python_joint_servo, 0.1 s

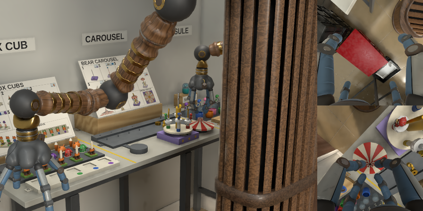R joints 71 75 -113 106 68 -73 36, 579 -403 914, 0 0 -100, 99 11 0, 42, tips 0 -31 179, 30 0 179, 0 31 179, -30 0 179. L joints -4 42 101 116 -42 -102 -23, 249 652 901, 0 0 -100, 0 -100 0, 195, tips 0 110 179, 110 0 179, 0 -110 179, -110 0 179. Torso joints 485. Base. Camera -886 1140 1487, 73 -63 -25, -65 -76 0
right.servo_j([1.236, 1.316, -1.973, 1.854, 1.193, -1.268, 0.622])
right.gripper.move(0.042)
right.move_thumb(0.000, -0.031, 0.179)
right.move_index(0.030, 0.000, 0.179)
right.move_middle(0.000, 0.031, 0.179)
right.move_ring(-0.030, 0.000, 0.179)
left.servo_j([-0.061, 0.742, 1.771, 2.033, -0.742, -1.780, -0.396])
left.gripper.move(0.195)
left.move_thumb(0.000, 0.110, 0.179)
left.move_index(0.110, 0.000, 0.179)
left.move_middle(0.000, -0.110, 0.179)
left.move_ring(-0.110, 0.000, 0.179)
torso.move(0.485)
base.move(0.000, 0.000, 0.000)

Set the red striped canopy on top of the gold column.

right.servo_j([1.231, 1.286, -1.991, 1.823, 1.167, -1.252, 0.622])
